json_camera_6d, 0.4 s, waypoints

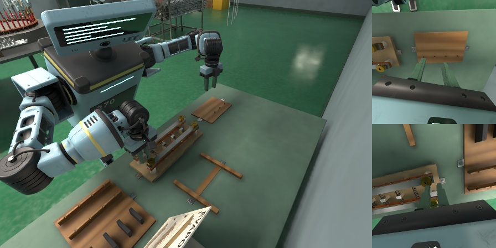R -155 127 741, 1 76 64, -62 51 -59, 16. L 126 -193 1028, 2 76 65, 80 -40 44, 41. Base. Camera 674, -2 -76 -65
{"right": {"position": [-0.155, 0.127, 0.741], "rotation": [0.783, 0.393, -0.482, -0.622, 0.512, -0.593], "gripper": 0.016}, "left": {"position": [0.126, -0.193, 1.028], "rotation": [-0.598, -0.510, 0.618, 0.801, -0.401, 0.444], "gripper": 0.041}, "base": [0.000, 0.000, 0.000]}

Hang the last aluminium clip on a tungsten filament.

{"right": {"position": [-0.132, 0.097, 0.799], "rotation": [0.784, 0.393, -0.481, -0.621, 0.515, -0.591], "gripper": 0.014}, "left": {"position": [0.126, -0.193, 1.028], "rotation": [-0.598, -0.510, 0.619, 0.801, -0.401, 0.445], "gripper": 0.041}, "base": [0.000, 0.000, 0.000]}
